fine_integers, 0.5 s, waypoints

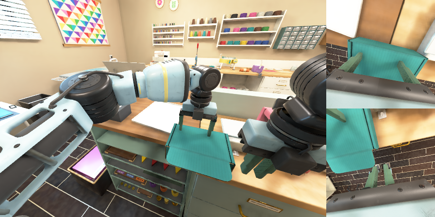R 430 -122 993, 8 6 -99, 0 -100 -6, 18. L 587 12 946, -1 0 -100, 0 -100 0, 100. Base. Head 18 30. Camera 227 28 1239, 82 27 -50, 31 -95 0
42973,-12182,99325,-30755,97,-1216,1782,58737,1195,94616,31413,-13,-167,10008,0,0,0,3156,5233

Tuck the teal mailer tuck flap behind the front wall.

43652,-4597,93325,-30053,178,-46,1782,59008,1311,93631,31359,74,-93,10025,92,4,1,3161,5231
